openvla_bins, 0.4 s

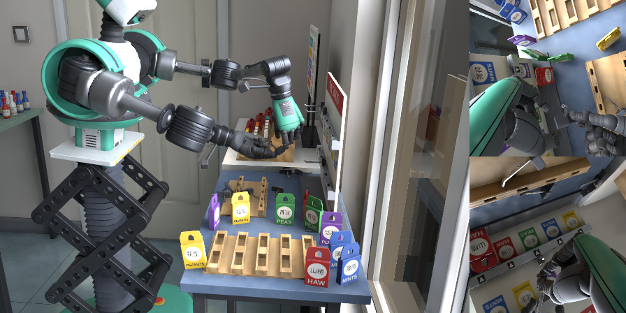R 113 -7 1306, 82 14 -56, 50 32 81, 0, tips 16 37 124, 17 53 126, 6 45 62, -11 43 56, -22 42 51. L 136 -46 1266, 2 60 80, -34 -75 57, 18, tips 15 -24 124, 15 -70 125, 6 -43 74, -10 -41 66, -22 -39 59. Base. Camera 583, 0 -94 -33

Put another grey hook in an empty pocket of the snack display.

128 128 128 128 128 128 1 128 128 128 128 128 128 128 128 128 128 128 128 128 128 128 128 143 142 121 131 134 46 128 128 128 128 128 128 128 128 128 128 128 128 128 128 128 128 128 128
